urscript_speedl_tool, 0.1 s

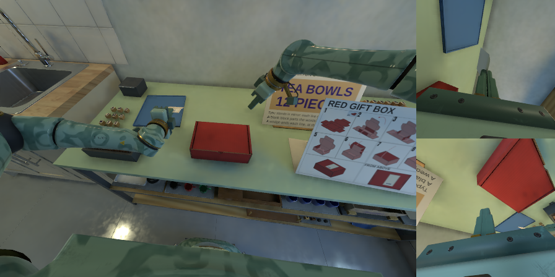R 175 353 447, -29 93 23, -68 -4 -73, 0. L -158 384 447, 9 27 96, 2 -96 27, 0. Base. Head 6 52. Camera 540, 0 78 62, 100 0 0

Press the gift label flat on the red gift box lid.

speedl(in_tool([-0.006, 0.049, 0.005, 0.09, 0.01, -0.07]), a=5) # right
rq_move(255) # right
speedl(in_tool([-0.195, -0.028, -0.097, 0.05, 0.00, 0.00]), a=5) # left
rq_move(254) # left
set_base([0.000, 0.000, 0.00])
set_head([0.00, 0.00])
